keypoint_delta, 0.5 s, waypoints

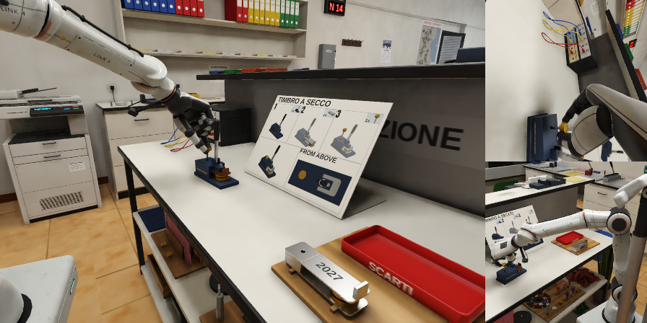R -127 220 886, 49 87 -9, 17 0 99, 10, tips 21 45 176, 22 87 177, 9 64 89, -15 61 79, -31 60 72. Base. Camera 323, 0 29 96, 100 1 0

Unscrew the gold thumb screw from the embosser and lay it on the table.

R472451452480512516479510496t500513497i502487496m500500500r500501500l501500500 B500500500
